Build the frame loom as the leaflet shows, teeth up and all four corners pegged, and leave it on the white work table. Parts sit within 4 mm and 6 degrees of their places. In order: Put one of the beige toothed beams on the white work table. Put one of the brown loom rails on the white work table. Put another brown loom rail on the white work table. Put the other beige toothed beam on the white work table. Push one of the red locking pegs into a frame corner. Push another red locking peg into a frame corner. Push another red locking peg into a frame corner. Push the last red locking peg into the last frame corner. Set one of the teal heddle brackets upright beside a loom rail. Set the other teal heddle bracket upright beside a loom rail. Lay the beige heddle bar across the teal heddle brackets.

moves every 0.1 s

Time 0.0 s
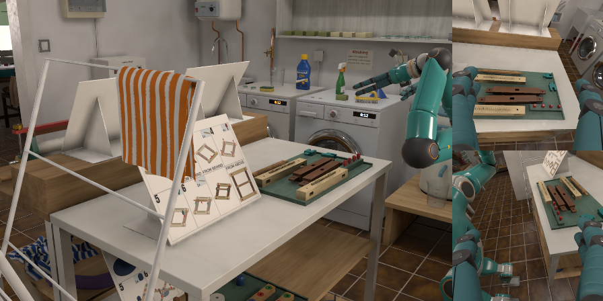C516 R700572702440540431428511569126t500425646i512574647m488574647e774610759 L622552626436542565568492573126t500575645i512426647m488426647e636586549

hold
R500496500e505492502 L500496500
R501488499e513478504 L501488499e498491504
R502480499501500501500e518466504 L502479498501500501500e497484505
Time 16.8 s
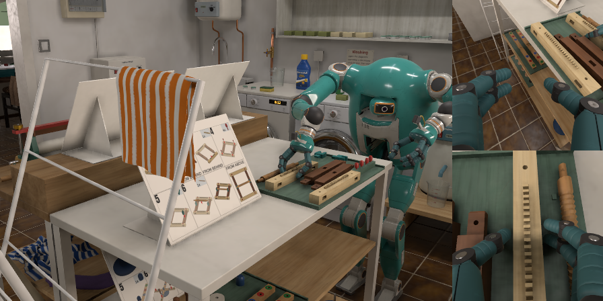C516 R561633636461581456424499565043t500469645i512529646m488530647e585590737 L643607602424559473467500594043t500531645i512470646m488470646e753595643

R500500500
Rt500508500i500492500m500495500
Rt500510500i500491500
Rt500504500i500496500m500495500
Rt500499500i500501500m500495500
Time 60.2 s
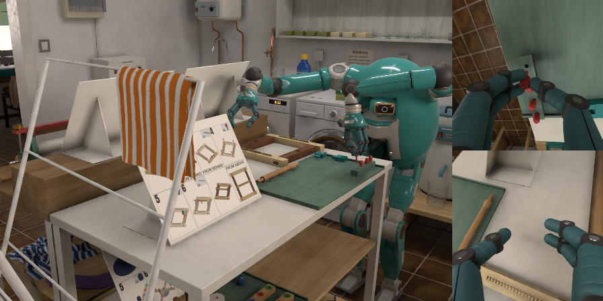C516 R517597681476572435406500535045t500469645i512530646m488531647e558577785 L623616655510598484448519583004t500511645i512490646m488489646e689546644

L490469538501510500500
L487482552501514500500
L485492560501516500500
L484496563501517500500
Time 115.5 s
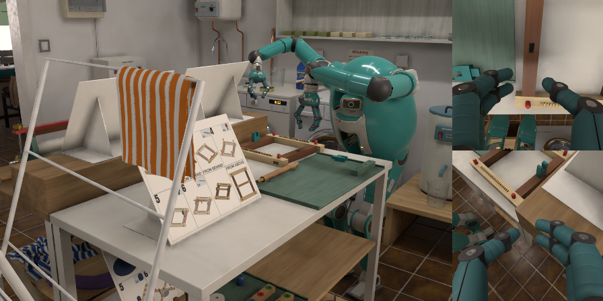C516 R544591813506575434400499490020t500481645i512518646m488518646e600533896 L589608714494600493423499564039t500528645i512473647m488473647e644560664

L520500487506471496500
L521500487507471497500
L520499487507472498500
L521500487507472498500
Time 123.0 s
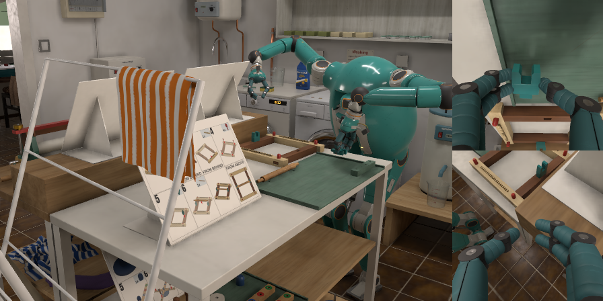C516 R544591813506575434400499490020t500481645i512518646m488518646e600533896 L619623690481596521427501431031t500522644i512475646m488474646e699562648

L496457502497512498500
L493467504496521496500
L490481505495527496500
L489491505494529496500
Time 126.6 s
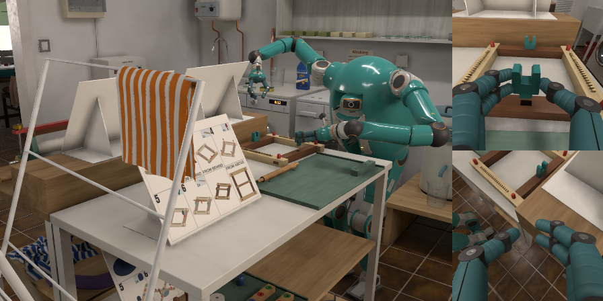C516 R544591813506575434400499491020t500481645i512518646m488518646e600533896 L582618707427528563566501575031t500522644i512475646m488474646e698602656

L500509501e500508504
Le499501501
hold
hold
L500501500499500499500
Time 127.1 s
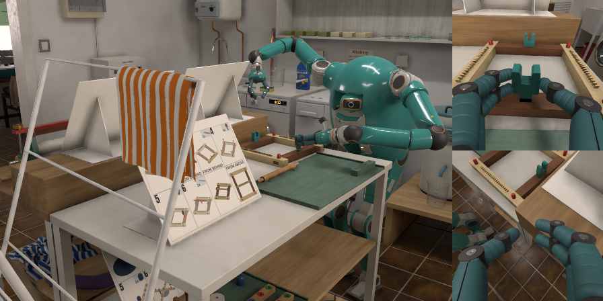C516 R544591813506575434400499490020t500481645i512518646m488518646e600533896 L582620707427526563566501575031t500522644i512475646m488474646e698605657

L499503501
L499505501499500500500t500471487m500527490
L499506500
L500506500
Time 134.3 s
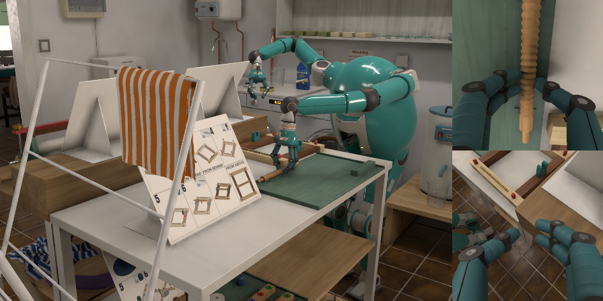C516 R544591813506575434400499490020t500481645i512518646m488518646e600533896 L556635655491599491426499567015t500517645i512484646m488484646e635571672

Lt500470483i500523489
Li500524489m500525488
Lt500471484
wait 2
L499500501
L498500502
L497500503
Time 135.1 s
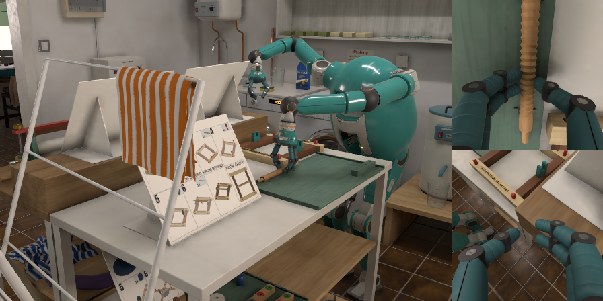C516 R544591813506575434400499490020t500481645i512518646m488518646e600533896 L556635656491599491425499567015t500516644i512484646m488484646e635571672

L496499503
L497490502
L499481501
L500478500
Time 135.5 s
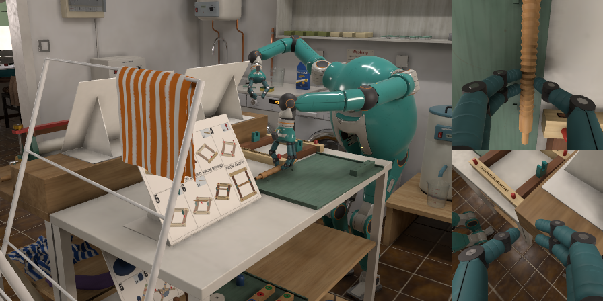C516 R544591813506575434400499490020t500481645i512518646m488518646e600533896 L554631657491599491426499567015t500516644i512485646m488484646e634569673

L501482500
L500489500
hold
L500500500
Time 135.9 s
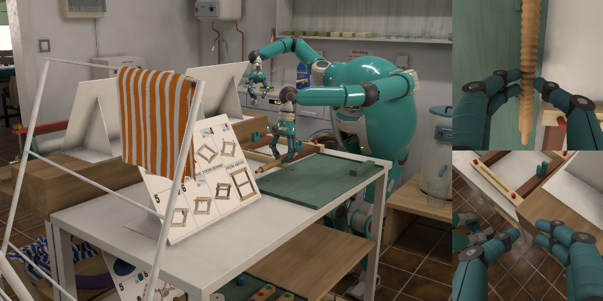C516 R544591813506575434400499490020t500481645i512518646m488518646e600533896 L554626657491599491426499567015t500516644i512485646m488484646e634567673

hold
L500498499
L500487500
L501474503500502500500
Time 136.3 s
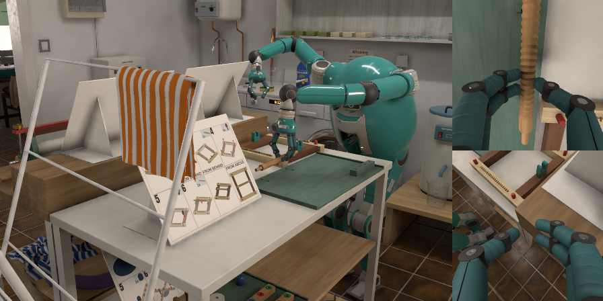C516 R544591813506575434400499490020t500481645i512518646m488518646e600533896 L554622657491599491426499567015t500516644i512485646m488484646e634566673

L502465512498508498500
L503464523496515496500
L503475534493522494500
L504488540492526494500
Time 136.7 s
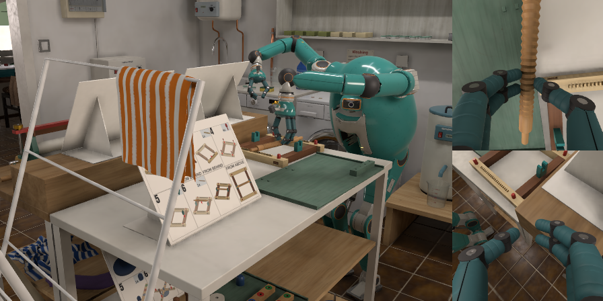C516 R544591813506575434400499490020t500481645i512518646m488518646e600533896 L556610668494599485446509583015t500516644i512485646m488484646e634558672

L505496542491528495500
L505499541490528496500
L505500542490528496500
L505500542490527497500
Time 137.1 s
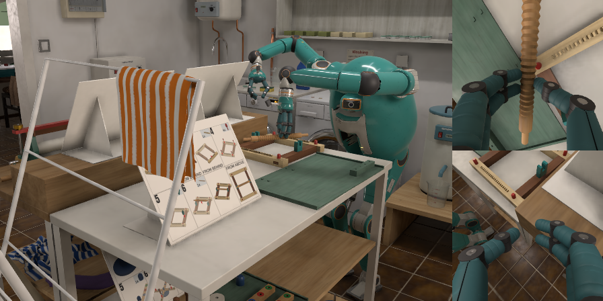C516 R544591813506575434400499490020t500481645i512518646m488518646e600533896 L558609685490596473485525596015t500516644i512485646m488484646e634556673

L505500542490527499500
L506500542490528500500
L506500542490528501500
L506500542490527502500
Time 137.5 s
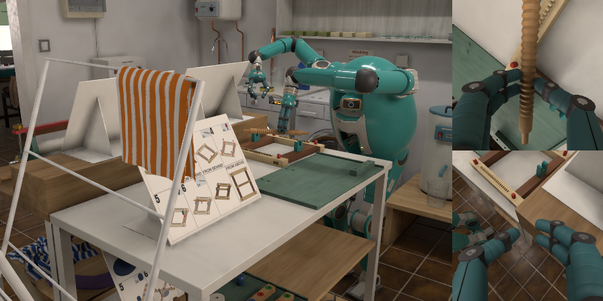C516 R544591813506575434400499490020t500481645i512518646m488518646e600533896 L561609703476591466523540589015t500516644i512485646m488484646e633554674

L506501541491527503500
L506503540491527504500
L505507538492526505500t500472485m500526487
L505512534493524505500
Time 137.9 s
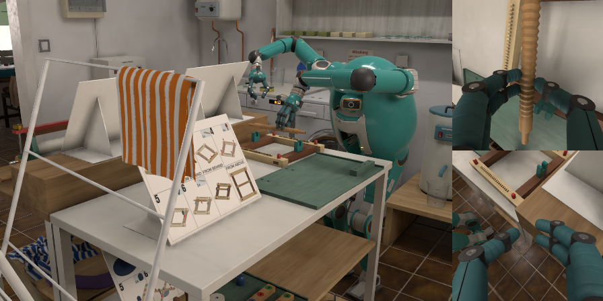C516 R544591813506575434400499490020t500481645i512518646m488518646e600533896 L563611720456584468551553568015t500516644i512485646m488484646e631553677

L504517523496516503500
L502518512498508502500
L501512504500503501500
hold
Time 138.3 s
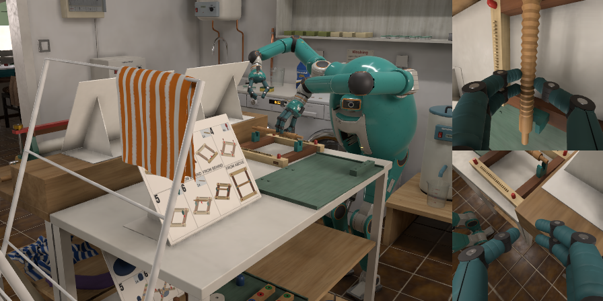C516 R544591813506575434400499490020t500481645i512518646m488518646e600533896 L564617725450582471557556560015t500516644i512485646m488485646e630557677

L500500500
L499500500500500500500
hold
L500502500
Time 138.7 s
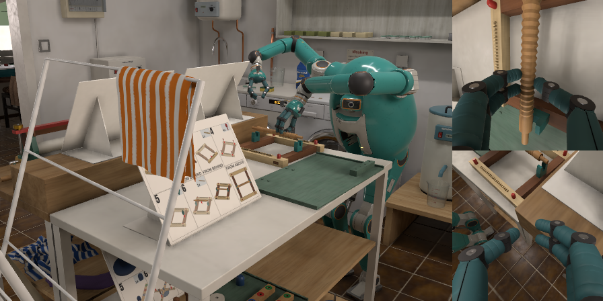C516 R544591813506575434400499490020t500481645i512518646m488518646e600533896 L564617725450582471557556560015t500516644i512485646m488485646e630557677

L500504500499500500500
L500506500
L500506500
L500506500
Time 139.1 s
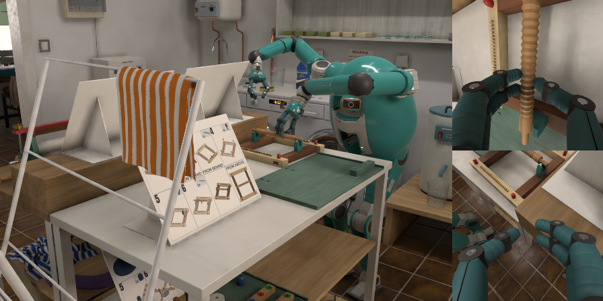C516 R544591813506575434400499490020t500481645i512518646m488518646e600533896 L564619725450582471557556559015t500516644i512485646m488485646e629558678

L500506500
L500506500
L500506500
L500506500
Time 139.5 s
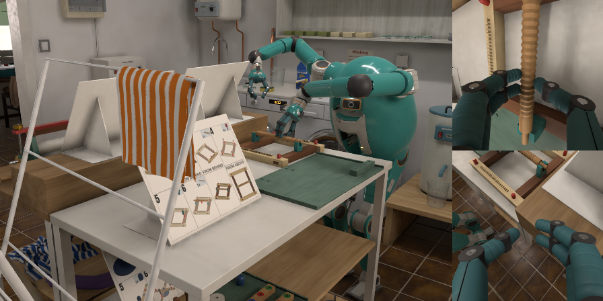C516 R544591813506575434400499490020t500481645i512518646m488518646e600533896 L564622725450582471557556560015t500516644i512485646m488485646e629560678

L501506500
L501505500
L500505500
L500505500
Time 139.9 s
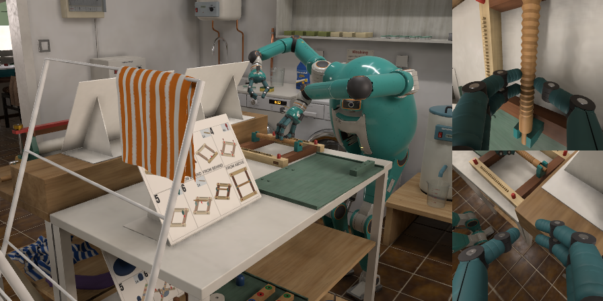C516 R544591813506575434400499490020t500481645i512518646m488518646e600533896 L564624725450582471557556560015t500516644i512485646m488485646e629561678

L500504500
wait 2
Lt500478490i500518492m500520491
Lt500492498i500506498m500507498
Lt500501500i500499500m500499500
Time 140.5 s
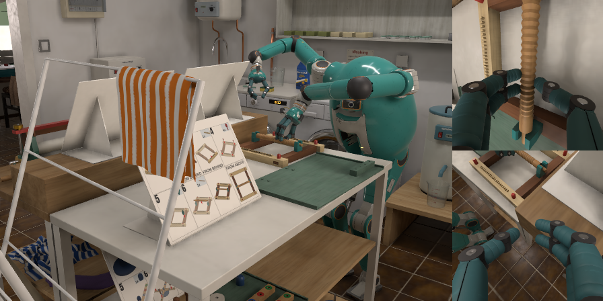C516 R544591813506575434400499490020t500481645i512518646m488518646e600533896 L564625725450582471557556560016t500517645i512484646m488484646e629561678

Lt500502500i500498500m500498500
Lt500503500i500497500m500497500
Lt500504500i500497500m500497500
Lt500505500i500494500m500495500
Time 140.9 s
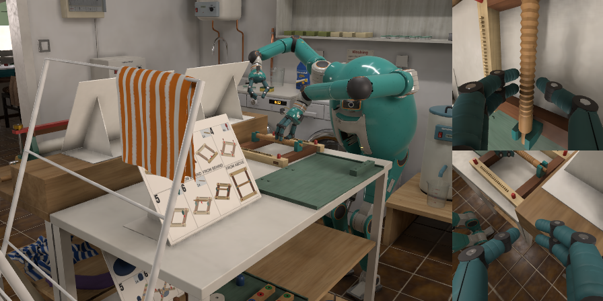C516 R544591813506575434400499490020t500481645i512518646m488518646e600533896 L564625725450582471557556560024t500521645i512480646m488480647e629562678

Li500496500
Li500497500
hold
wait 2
L507489504
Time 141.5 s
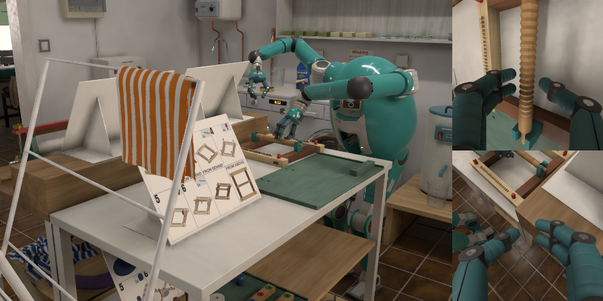C516 R544591813506575434400499490020t500481645i512518646m488518646e600533896 L565624725451582471557556560030t500524645i512477647m488477647e629562678

L513477508501500500500
L516468508504498500500
L515466506509496499500
L509468500515493500500
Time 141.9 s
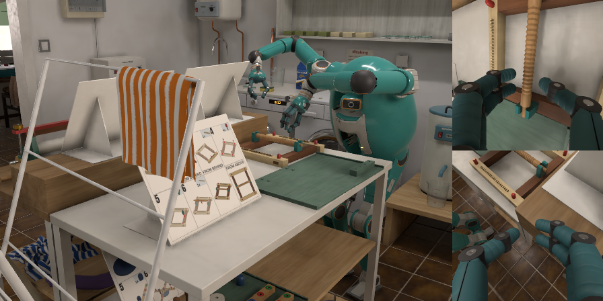C516 R544591813506575434400499490020t500481645i512518646m488518646e600533896 L571611728452584476555550567030t500524645i512477647m488477647e631555676

L503473493520490501500
L500476490522488502500
L500476491522487504500
L501476492522486506500
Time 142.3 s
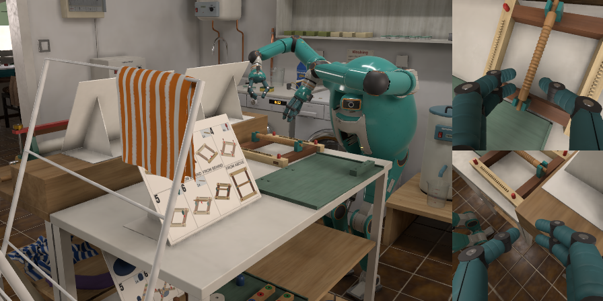C516 R544591813506575434400499490020t500481645i512518646m488518646e600533896 L571600725451587495539527588030t500524645i512477647m488477647e640555667

L501477491521485508500
L501479492519485509500
L501481493517486509500
L501484495513489508500
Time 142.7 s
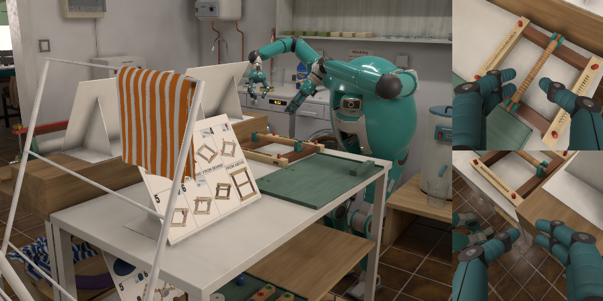C516 R544591813506575434400499490020t500481645i512518646m488518646e600533896 L571591722440580507517504598030t500524645i512477647m488477647e650557660

L500490496509492506500
L500495498
L500499499501499501500
hold
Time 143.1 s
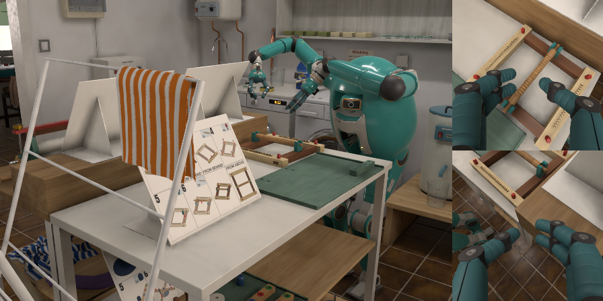C516 R544591813506575434400499490020t500481645i512518646m488518646e600533896 L571589721437577508512499599030t500524645i512477647m488477647e653558658

hold
hold
hold
hold
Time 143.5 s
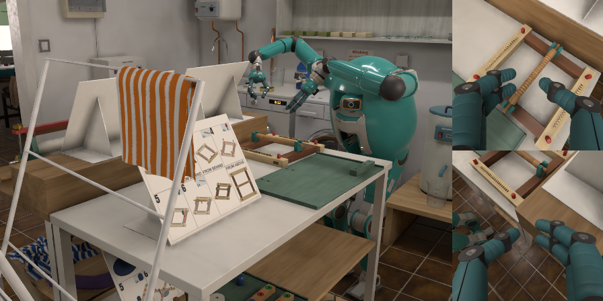C516 R544591813506575434400499490020t500481645i512518646m488518646e600533896 L571589721437577508512499599030t500524645i512477647m488477647e653558658

hold
hold
hold
hold
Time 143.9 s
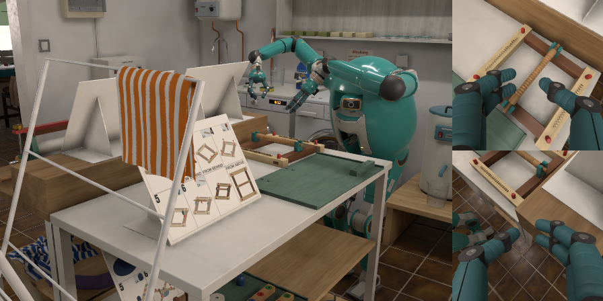C516 R544591813506575434400499490020t500481645i512518646m488518646e600533896 L571589721437577508512499599030t500524645i512477647m488477647e653558658

done
